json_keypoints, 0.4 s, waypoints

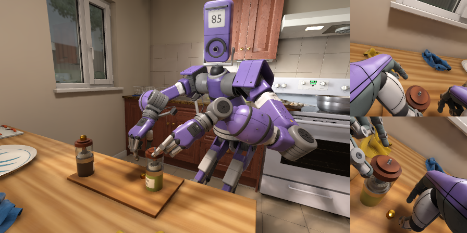R 582 49 94, 2 2 -100, 97 26 2, 19, tips 15 22 124, 16 70 125, 6 44 74, -10 41 66. L 574 158 157, 35 -65 -67, -87 -49 1, 53, tips 15 0 124, 15 -93 125, 6 -43 73, -10 -41 64. Base. Camera 871 561 368, -64 -74 -21, -76 65 3
{"right": {"points": [580.2, 45.9, 214.2, 563.4, 43.8, 93.7, 601.4, 53.9, 94.7], "thumb": [15.3, 22.5, 123.6], "index": [15.6, 69.8, 124.8], "middle": [6.0, 43.9, 74.0], "ring": [-9.9, 40.6, 65.8]}, "left": {"points": [531.3, 236.5, 237.6, 541.8, 140.8, 157.4, 605.2, 176.0, 156.5], "thumb": [15.1, -0.5, 124.2], "index": [15.0, -92.7, 125.4], "middle": [6.1, -43.3, 72.6], "ring": [-9.7, -40.8, 64.0]}, "base": [0.0, 0.0, 0.000]}

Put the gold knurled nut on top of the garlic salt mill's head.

{"right": {"points": [580.9, 50.1, 208.4, 561.8, 45.1, 87.9, 604.7, 57.4, 88.9], "thumb": [15.4, 19.3, 124.5], "index": [14.8, 74.7, 125.5], "middle": [6.2, 43.3, 74.5], "ring": [-9.9, 40.1, 66.2]}, "left": {"points": [512.9, 298.1, 165.3, 525.1, 180.4, 123.7, 591.6, 209.7, 123.9], "thumb": [15.1, -0.2, 124.2], "index": [15.1, -93.0, 125.3], "middle": [6.1, -43.3, 73.9], "ring": [-9.8, -40.6, 65.5]}, "base": [0.0, -0.2, 0.000]}
